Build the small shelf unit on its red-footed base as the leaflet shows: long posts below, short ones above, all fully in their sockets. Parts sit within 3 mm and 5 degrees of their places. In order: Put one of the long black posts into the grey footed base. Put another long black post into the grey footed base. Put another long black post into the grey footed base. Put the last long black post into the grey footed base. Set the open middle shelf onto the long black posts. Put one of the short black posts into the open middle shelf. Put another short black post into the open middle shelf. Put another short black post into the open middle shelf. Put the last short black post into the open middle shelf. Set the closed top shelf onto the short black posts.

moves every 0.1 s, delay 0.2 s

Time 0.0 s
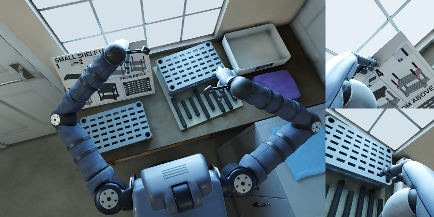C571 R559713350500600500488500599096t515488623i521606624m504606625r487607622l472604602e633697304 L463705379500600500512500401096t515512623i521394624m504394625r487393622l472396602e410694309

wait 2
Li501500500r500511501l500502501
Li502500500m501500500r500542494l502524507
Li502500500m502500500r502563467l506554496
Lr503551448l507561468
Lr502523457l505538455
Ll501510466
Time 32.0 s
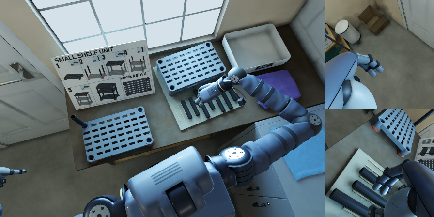C571 R552750345495600508408499462026t515526624i524567625m506568625r490540566l479539559e635698303 L362711261520597515597479507073t515497624i524410626m506409625r490460567l479461559e389687181

R499504500500500499500
hold
hold
R501506499
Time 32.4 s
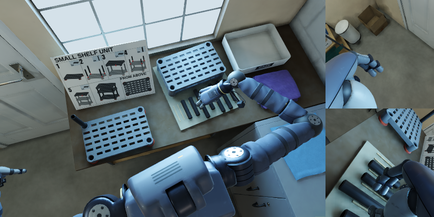C571 R553756346496599509408500461026t515526624i524567625m506568625r490540566l479539559e635698303 L362711261520597515597479507073t515497624i524410626m506409625r490460567l479461559e389687181

R501512499
R501516499
R500516500
R500513500
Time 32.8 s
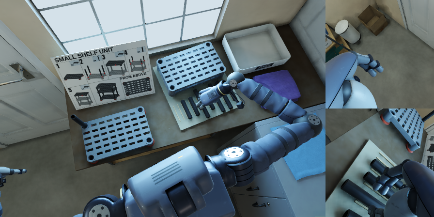C571 R553758345496599509408500461026t515526624i524567625m506568625r490540566l479539559e635699303 L362711261520597515597479507073t515497624i524410626m506409625r490460567l479461559e389687181

R500510500
hold
R499504499500500500500m500503501
Rm501505502
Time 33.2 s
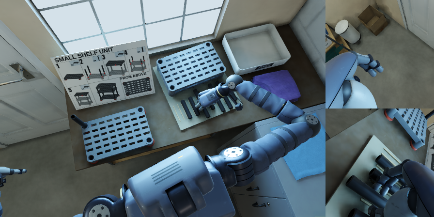C571 R554764346496599510408500462025t515526624i524567625m506564624r490540566l479539559e635701303 L362711261520597515597479507073t515497624i524410626m506409625r490460567l479461559e389687181

Rt500503500i500496500m501500502
Rt500504500i500495500m500498502
Rt500504500i500495500m500502501
Rt500499500i500495500
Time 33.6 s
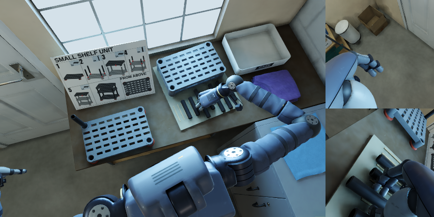C571 R554764346495599510408499462022t515528624i524565625m506563625r490540566l479539559e635700303 L362711261520597515597479507073t515497624i524410626m506409625r490460567l479461559e389687181

Ri500494500
Rt500504499i499498499m500499500
Rt501510498i499496498m500497500r500500498l500501498
Rt501515496i498494497m500495498r500500497l501500497
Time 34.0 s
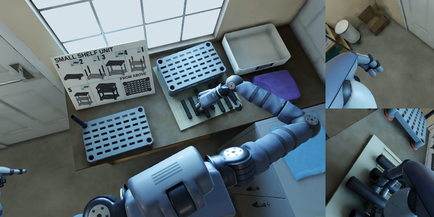C571 R553764345495599510408499462019t515528624i524562626m506562624r490540566l479539559e635701303 L362711261520597515597479507073t515497624i524410626m506409625r490460567l479461559e389687181

Rt501515496i499493498m500495498l501500497
Rr500500497l501500498
Rr500500497l500500498
Rm500494498l500500498
Rr500500497l500500498
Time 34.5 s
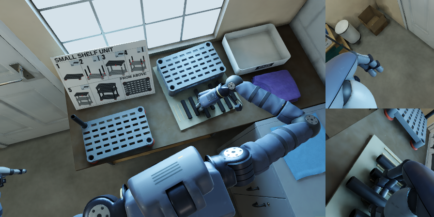C571 R553764345495599510408499462017t515529624i524561625m506561624r490540563l479539556e635701303 L362711261520597515597479507073t515497624i524410626m506409625r490460567l479461559e389687181

R501500500
R501492500r500501497l500501498
R499482499499500500500
R491471496495502500500e498495505
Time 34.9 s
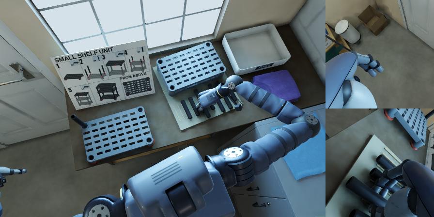C571 R553764345496599510408500462017t515529624i524561625m506561624r490540559l479539554e635701303 L362711261520597515597479507073t515497624i524410626m506409625r490460567l479461559e389687181

R482466493491504500500r499501498l500501499
R474469491487506500500
R469475489483507501500
R468479488482508501500i499494498r500502499l500501499
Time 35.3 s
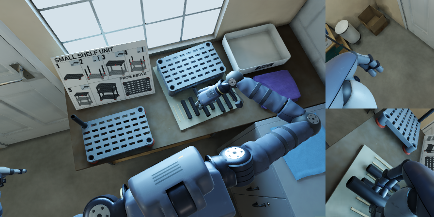C571 R550753344496600503407497465017t515529624i524561625m507561625r490541557l479541552e634699305 L362711261520597515597479507073t515497624i524410626m506409625r490460567l479461559e389687181

R468480487482508501500
R468480487482508501500
R468480487482507501500
R466482487482507501500
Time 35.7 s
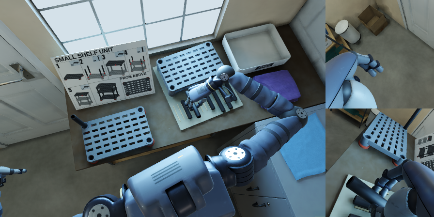C571 R537743338494598479403489477017t515529624i524561625m507561625r490543556l478542551e627706313 L362711262520597514597479507073t515497624i524410626m506409625r490460567l479461559e389687181

R465483486482508501500
R463483484483508501500e481508516
R460484482483508501500e480508516
R457486481483508501500e477511516
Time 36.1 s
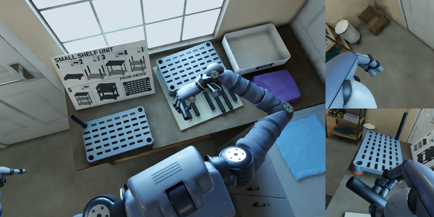C571 R522735331489588455402484491017t515529624i524561625m507561625r490543556l478542551e619712321 L362711261520597515597479507073t515497624i524410626m506409625r490460567l479461559e389687181

R455487480482508502500e474514515
R453489480483507502500e472514515
R452492479484507501500
R451494478486507501500
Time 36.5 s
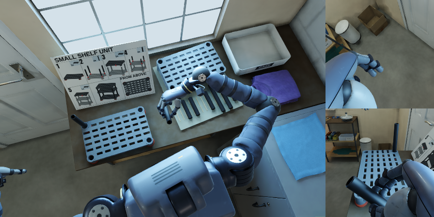C571 R504728322482574435402482507017t515529624i524561625m507561625r490543556l478542551e609716328 L362711261520597515597479507073t515497624i524410626m506409625r490460567l479461559e389687181

R451496477487506501500
R451498477488506501500i499495499m499493497
R450499477488506501500
R450499477488506501500e461509508
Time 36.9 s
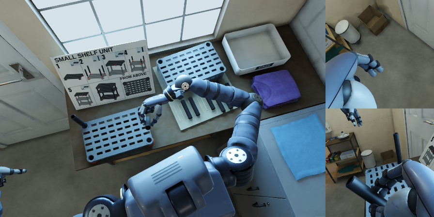C571 R483725312475558423403484519017t515529624i524561625m507561625r490543556l478542551e594722334 L362711261520597515597479507073t515497624i524410626m506409625r490460567l479461559e389687181

R451499477488506501500
R451500478489506501500
R451500477489506501500
R450499477488506501500
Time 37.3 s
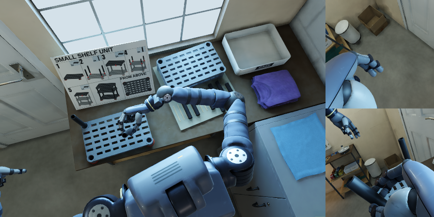C571 R459724301468541415405489530017t515530624i524562626m506561625r490543556l478542551e573728337 L362711261520597515597479507073t515497624i524410626m506409625r490460567l479461559e389687181

R450499477488506501500
R451500477489507501500e456502496
R452501478489507501500e457501493
R455506480489506500500e459506488
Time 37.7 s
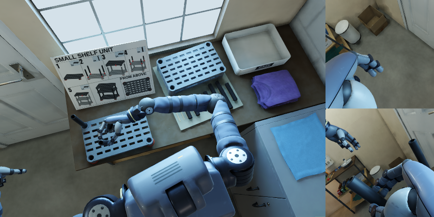C571 R440723292462527412408493538017t515530624i524562626m506561625r490543556l478542551e558731336 L362711261520597514597479507073t515497624i524410626m506409625r490460567l479461559e389687181

R461512482491505500500e465512483
R476517489495503500500e480513485
R490519497498502501500e494512489
R499514502e501508495
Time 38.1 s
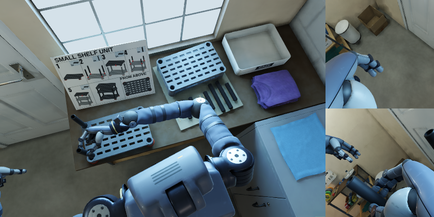C571 R421724282455513411411499545017t515530624i524562626m506561625r490543556l478542551e541734331 L362711261520597514597479507073t515497624i524410626m506409625r490460567l479461559e389687181

R501505502500501500500e501503498
Re501500500
hold
R500501500
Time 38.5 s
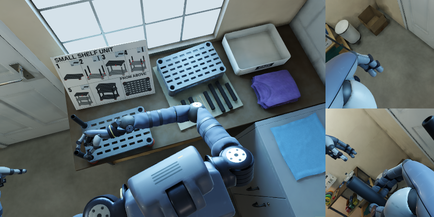C571 R418729282454511412411500546017t515530624i524562626m506561625r490543556l478542551e539737328 L362711261520597515597479507073t515497624i524410626m506409625r490460567l479461559e389687181

R500503501
R501505502501500501500
R501506502
R501507501501500501500
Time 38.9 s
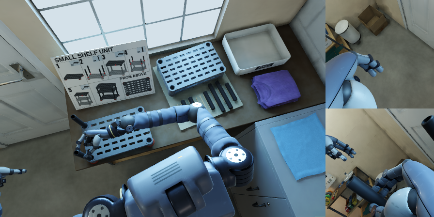C571 R418730282454511412412500547017t515530624i524562626m506561625r490543556l478542551e540738328 L362711261520597515597479507073t515497624i524410626m506409625r490460567l479461559e389687181

R500508500
R500509500
R500510500t500513496m500492496
R500510500
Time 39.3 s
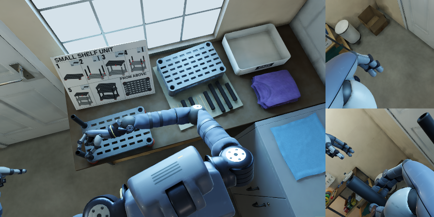C571 R418733282454512412412498547017t515530624i524562626m506561625r490543556l478542551e540740326 L362711261520597515597479507073t515497624i524410626m506409625r490460567l479461559e389687181

R500508500
R501506500
hold
hold
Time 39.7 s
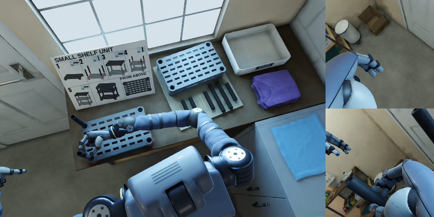C571 R418737282454512412412498547017t515529624i524561626m506561624r490543556l478542551e541743323 L362711261520597515597479507073t515497624i524410626m506409625r490460567l479461559e389687181

hold
R500502500t500507498i500498499m500496498
R500501500t499500500i500499500m500499500
Rt500498500i500501500m500501500
R501499501t500497500i500503500m500503500
R504496507t500497500i500504500m500504500
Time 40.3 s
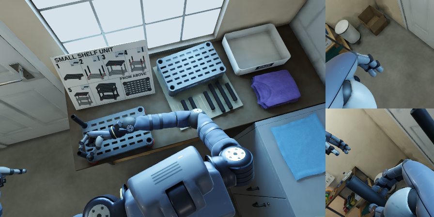C571 R418737282453512412412498547019t515528624i524562626m507562624r490543556l478542551e541744323 L362711261520597515597479507073t515497624i524410626m506409625r490460567l479461559e389687181

R509492515t500501500i500501500m499500500
R518488525502499500500t500499500i500504500m500502500r500499502l500499501
R527484531504498500500m500502501r500498506l501498505
R537489531509496499500t500499500i499503500m500503501r500498504l500498504e532488517
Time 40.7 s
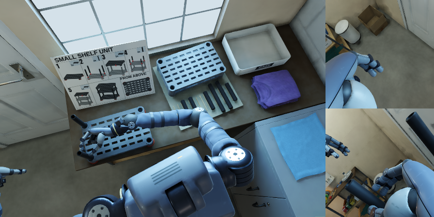C571 R421735286454512412411498547023t515526624i524565626m506564624r490543556l478542551e543743324 L362711261520597515597479507073t515497624i524410626m506409625r490460567l479461559e389687181

R545497526513494499500r500497504l501498506e538487516
R549502522516493499500m500501500r500498504e541488513
R551504520517492500500l501500504e541489509
R551504520517492499500l500500502
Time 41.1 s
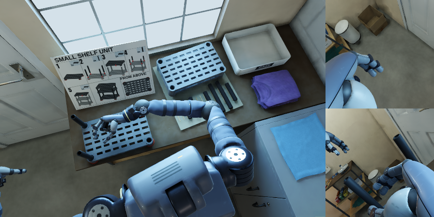C571 R437732299459526413409493541027t515526624i523568626m506567625r490540561l478539556e556738331 L362711261520597515597479507073t515497624i524410626m506409625r490460567l479461559e389687181

R550504520517492499500r500501502
R550505519517492499500
R550505519517492499500
R550505520517492499500
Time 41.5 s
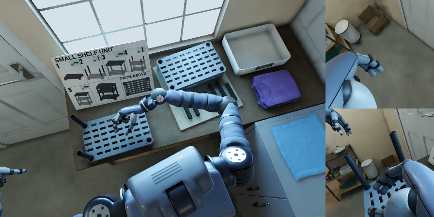C571 R459735308468548418405485528027t515525624i523568626m506567625r490540565l478539559e573733334 L362711261520597515597479507073t515497624i524410626m506409625r490460567l479461559e389687181

R551505519517492499500
R551505519516492499500e537482495
R550505519516492499500
R550504519517492499500
